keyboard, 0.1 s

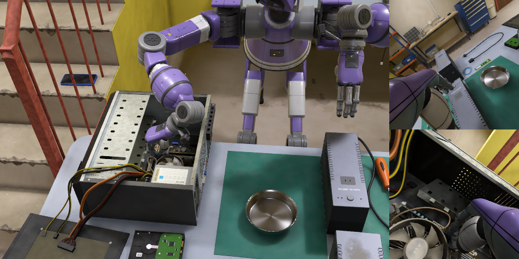R -202 1150 1062, -9 100 -2, -99 -8 15, 0, tips 14 42 124, 24 54 125, 2 54 125, -10 40 59. L 345 885 1001, 0 100 0, 15 0 99, 96, tips 15 12 123, 21 -106 124, 4 -106 125, -13 -107 122. Camera 1194, -5 70 71, 100 7 0

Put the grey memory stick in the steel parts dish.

R> r2
